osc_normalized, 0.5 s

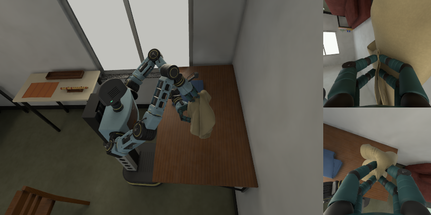R 521 -12 561, 53 0 -85, 28 -95 17, 0, tips 20 -5 131, 19 11 132, -19 8 132, -19 -7 132. L 495 -31 367, 52 -85 -8, 86 52 -1, 0, tips 19 10 128, 19 -6 127, -19 -8 128, -19 8 128. Base. Camera 499 -617 1326, -16 57 -81, 99 9 -13

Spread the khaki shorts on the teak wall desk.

[0.005, -0.043, -0.054, 0.000, 0.000, 0.000, 1.00, 0.000, 0.000, 0.000, 0.000, 0.000, 0.000, 0.000, 0.000, 0.000, 0.000, 0.000, 0.000, -0.103, 0.269, 0.141, 0.287, 0.005, 0.014, 1.00, 0.000, 0.000, 0.000, 0.000, 0.000, 0.000, 0.000, 0.000, 0.000, 0.000, 0.000, 0.000, 0.000, 0.000, 0.000]
